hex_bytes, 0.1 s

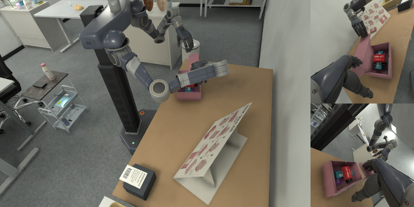R 167 701 862, 6 91 40, -58 -29 76, 93, tips 15 -7 124, 20 102 125, 4 101 125, -13 100 122, -27 98 106. L 105 678 1150, 3 100 -5, -50 6 86, 91, tips 15 7 125, 21 -100 125, 4 -100 125, -12 -100 121, -28 -100 105. Base. Camera 1694, -10 72 69, 99 13 0

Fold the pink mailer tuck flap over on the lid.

8068037FD8008008001098008008008037F380C8008008008008008008008008007CE7CC79C80F8008F30D5800800800800800800800800800800800800800800800800800800
